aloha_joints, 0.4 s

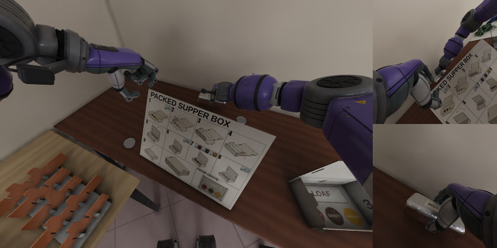R joints 104 32 -109 68 30 -43 103, 714 -202 873, 30 10 -95, 89 -38 24, 51, tips 16 11 125, 21 78 125, 4 77 126, -13 77 121. L joints 98 59 -55 128 85 -60 13, 445 79 1128, 16 -22 -96, -55 79 -27, 15, tips 17 -26 106, 17 -68 108, 6 -44 74, -10 -40 66. Torso joints 447. Base. Head -5 50. Camera 157 -7 1327, 64 -6 -77, -9 -100 0
[1.716, 1.031, -0.966, 2.226, 1.486, -1.041, 0.227, 0.15, 0.017, -0.026, 0.106, 0.017, -0.068, 0.108, 0.006, -0.044, 0.074, -0.010, -0.040, 0.066, 1.820, 0.552, -1.904, 1.195, 0.518, -0.751, 1.800, 0.53, 0.016, 0.011, 0.125, 0.021, 0.078, 0.125, 0.004, 0.077, 0.126, -0.013, 0.077, 0.121, 0.447, 0.000, 0.000, 0.000, -0.088, 0.872]

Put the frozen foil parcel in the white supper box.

[1.719, 1.032, -0.964, 2.227, 1.487, -1.043, 0.229, 0.16, 0.017, -0.026, 0.106, 0.017, -0.068, 0.108, 0.006, -0.044, 0.074, -0.010, -0.041, 0.066, 2.012, 0.783, -1.919, 1.588, 0.610, -0.796, 1.649, 0.38, 0.017, 0.042, 0.118, 0.021, 0.061, 0.122, 0.004, 0.068, 0.123, -0.013, 0.075, 0.121, 0.446, 0.000, 0.000, 0.000, -0.088, 0.872]
